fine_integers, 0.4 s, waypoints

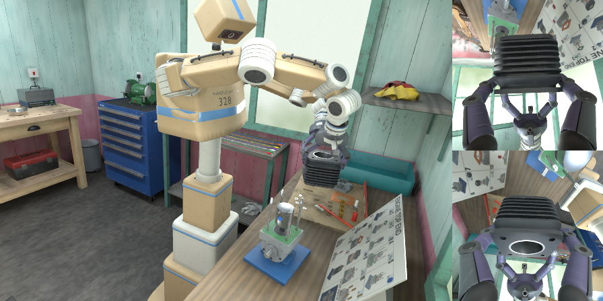R 501 -102 1190, -11 41 -91, -97 -26 0, 98, tips 0 -58 147, 0 57 147. L 486 -45 1188, 20 -76 -62, 97 26 0, 98, tips 0 57 147, 0 -57 147. Base. Camera 571 -951 1519, -42 83 -36, 88 47 6
50088,-10200,118980,-22505,17240,5021,9750,0,-5755,14652,0,5655,14680,48553,-4504,118847,14287,18532,-6844,9750,0,5748,14657,0,-5662,14670,0,0,0

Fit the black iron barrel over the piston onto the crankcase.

50083,-10132,119252,-22478,17264,4997,8292,0,-3167,14635,0,1539,14272,48489,-4367,119025,14244,18529,-6853,8222,0,3248,14663,0,-1569,14272,-435,-10681,-342
